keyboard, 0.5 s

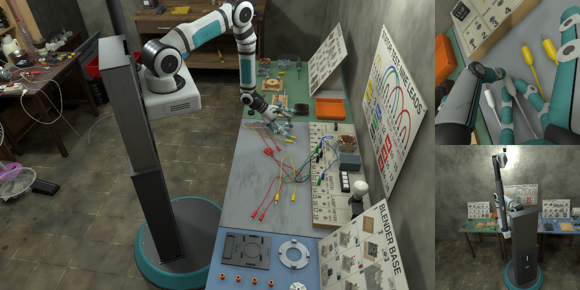R 275 992 1243, 75 62 -24, -59 78 20, 19, tips 0 -18 145, 102 -33 138, 12 13 144, -11 13 144, -102 -33 138. Base. Camera 1017, -5 66 75, 100 7 0

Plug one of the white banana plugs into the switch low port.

> z2 thumb 0 2 1 index 11 -4 -9 middle -2 -2 1 ring 2 -2 1 little -11 -4 -9
